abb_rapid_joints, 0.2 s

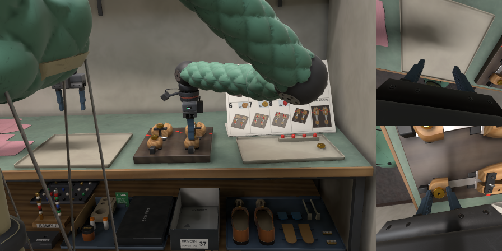R joints 40 33 -66 98 48 -87 -55, 692 -113 83, 0 -1 -100, 93 37 0, 34. L joints 46 60 -72 114 62 -79 70, 626 326 173, 0 0 -100, 30 -95 0, 70. Torso joints 945. Base. Camera -509 -623 507, 88 38 -29, 38 -92 -5
T_ROB_R: MoveAbsJ [39.6,33.3,-66.1,97.6,48.3,-87.4,-55.4], vmax, fine, tool0;
T_ROB_R: g_MoveTo 33.9;
T_ROB_L: MoveAbsJ [46.4,60.0,-72.4,113.5,62.0,-79.2,70.3], vmax, fine, tool0;
T_ROB_L: g_MoveTo 70.0;
Set_torso [945.1];
Set_base [0.0,0.0,0.0];

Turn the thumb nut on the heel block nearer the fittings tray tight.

T_ROB_R: MoveAbsJ [43.8,34.6,-71.8,97.4,51.6,-84.6,-82.0], vmax, fine, tool0;
Set_base [-0.1,0.0,0.0];
